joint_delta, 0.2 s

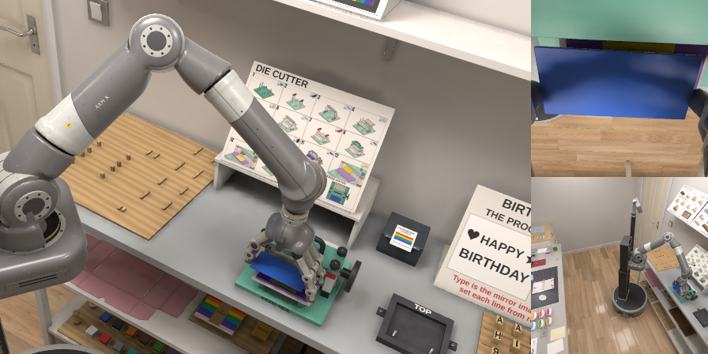R joints -14 44 -48 101 22 62 -12, 580 -200 103, -1 -1 -100, 59 -81 1, 134, tips 0 -82 176, 30 94 176, 0 75 179, -30 94 176. Torso joints 794. Camera 45 -854 1011, 45 66 -60, 88 -46 15

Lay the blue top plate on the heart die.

R517521512477516492498485t500516503i500500500m500476502r500500500
